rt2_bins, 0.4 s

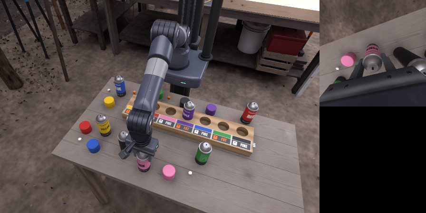R 692 76 100, 0 0 -100, 0 -100 0, 51. Base. Camera 1019 262 820, -62 -23 -75, -37 93 2

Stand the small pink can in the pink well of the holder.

0 114 129 153 128 128 128 158 128 128 128
